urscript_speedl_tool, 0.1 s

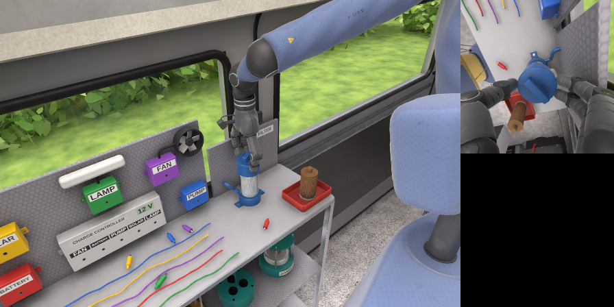R 17 513 763, 0 100 -1, -31 1 95, 68, tips 0 -47 172, 15 43 170, -15 44 171. Camera 676, -4 54 84, 100 7 0

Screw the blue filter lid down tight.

speedl(in_tool([0.000, 0.000, 0.000, 0.00, 0.00, 0.00]), a=5)
rq_move(169)
set_thumb([0.000, 0.107, -0.027])
set_index([0.000, -0.077, -0.009])
set_middle([0.000, -0.074, -0.009])
